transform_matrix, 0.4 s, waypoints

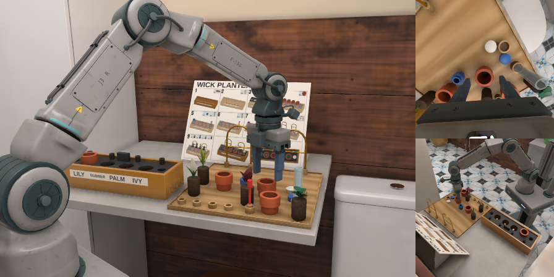R 632 -105 78, 0 0 -100, -18 -98 0, 66. Camera -190 -641 427, 72 65 -25, 67 -75 -2
matrix: 0.984 -0.177 0.000 0.632 -0.177 -0.984 0.003 -0.105 -0.001 -0.003 -1.000 0.078; gripper: 0.066

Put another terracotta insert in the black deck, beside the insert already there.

matrix: 0.984 -0.177 0.002 0.632 -0.177 -0.984 -0.007 -0.104 0.003 0.007 -1.000 0.052
